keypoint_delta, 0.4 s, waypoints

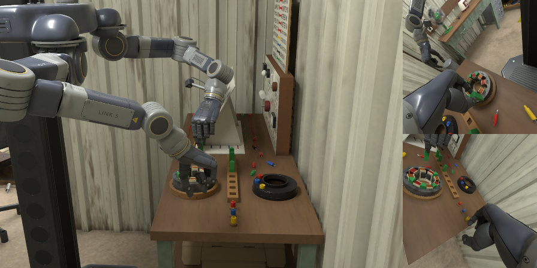R -15 465 904, 0 100 0, 85 0 53, 13, tips 15 27 124, 15 67 126, 6 43 74, -10 40 66, -21 39 60. L -5 453 1212, 0 100 0, 45 0 89, 1, tips 16 -35 124, 16 -59 125, 7 -45 66, -10 -42 59, -22 -40 54. Base. Camera 583, 0 33 94, 100 1 0

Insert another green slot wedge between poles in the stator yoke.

R500500500504500502496500497t500500500i500500500m500499499r500500500l500500500 L465504478505499488494499512t501494499i500506499m500500500r500500500l500500500 B500500500
